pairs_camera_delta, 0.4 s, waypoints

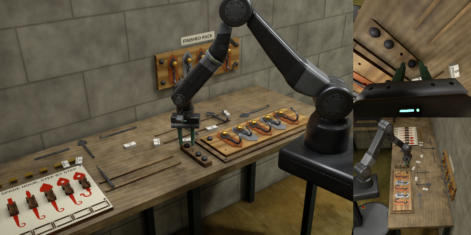R 41 99 1477, 5 90 43, -98 -3 17, 36. Base. Camera 1572, -5 -90 -43

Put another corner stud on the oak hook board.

position x=+1 y=+7 z=+3 rotation rx=+0.0 ry=+0.0 rz=+0.1
